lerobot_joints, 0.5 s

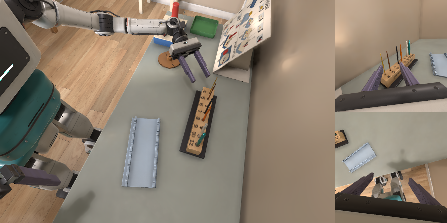R joints 118 67 -84 137 -60 97 -75, 280 -221 254, 4 9 -99, -52 -85 -10, 128. L joints 27 47 -11 67 -61 63 101, 613 332 127, 60 -76 -24, -79 -62 0, 60. Torso joints 344. Base. Camera 542 -174 678, -4 49 -87, 98 20 7
{"right_j1.pos": 117.9, "right_j2.pos": 67.1, "right_j3.pos": -84.4, "right_j4.pos": 136.6, "right_j5.pos": -59.8, "right_j6.pos": 97.0, "right_j7.pos": -75.3, "right_grip.pos": 100, "left_j1.pos": 27.1, "left_j2.pos": 46.8, "left_j3.pos": -10.8, "left_j4.pos": 67.0, "left_j5.pos": -61.4, "left_j6.pos": 63.4, "left_j7.pos": 101.4, "left_grip.pos": 47, "t1.pos": 344.0, "forward.pos": 0.0, "left.pos": 0.0, "turn_left.pos": 0.0}

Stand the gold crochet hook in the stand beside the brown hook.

{"right_j1.pos": 118.0, "right_j2.pos": 67.0, "right_j3.pos": -84.4, "right_j4.pos": 136.6, "right_j5.pos": -59.8, "right_j6.pos": 97.0, "right_j7.pos": -75.3, "right_grip.pos": 100, "left_j1.pos": 22.2, "left_j2.pos": 48.8, "left_j3.pos": -7.6, "left_j4.pos": 74.8, "left_j5.pos": -61.3, "left_j6.pos": 61.7, "left_j7.pos": 105.3, "left_grip.pos": 47, "t1.pos": 343.6, "forward.pos": -0.1, "left.pos": 0.0, "turn_left.pos": 0.0}
